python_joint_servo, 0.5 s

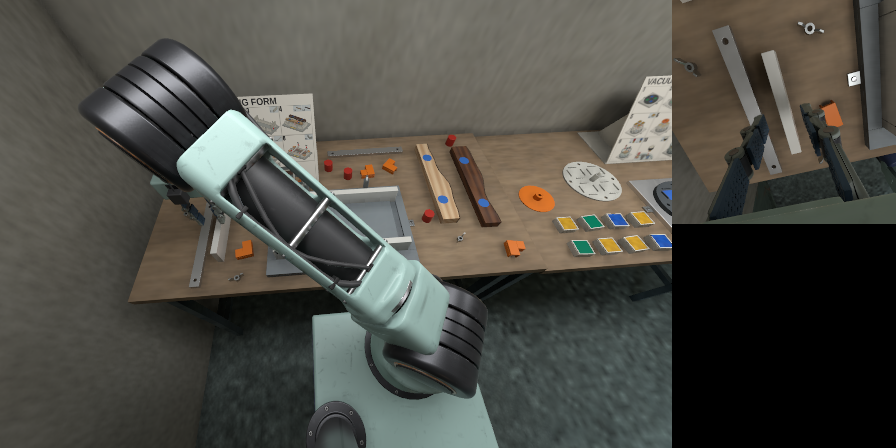R joints -59 49 -15 79 14 54 41, 413 450 957, 0 -1 -100, 0 -100 1, 46. Torso joints 431. Base. Head -5 58. Camera -11 129 1553, 53 -5 -85, -9 -100 0
arm.servo_j([-1.036, 0.860, -0.270, 1.371, 0.244, 0.949, 0.710])
arm.gripper.move(0.046)
torso.move(0.431)
base.move(0.000, 0.000, 0.000)
head.move(-0.086, 1.011)

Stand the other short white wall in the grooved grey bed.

arm.servo_j([-1.030, 0.883, -0.262, 1.374, 0.250, 0.921, 0.707])
arm.gripper.move(0.040)
